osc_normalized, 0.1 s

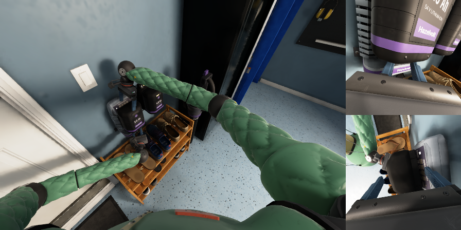R 745 220 513, -19 20 -96, 72 70 0, 110. L 725 208 275, 98 22 4, 22 -98 0, 40. Camera 144 -2 1086, 65 -6 -76, -8 -100 0

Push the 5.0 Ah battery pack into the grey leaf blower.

[0.001, -0.004, 0.000, 0.000, 0.000, 0.000, -1.00, 0.005, 0.000, 0.038, 0.002, -0.023, 0.004, 0.28]
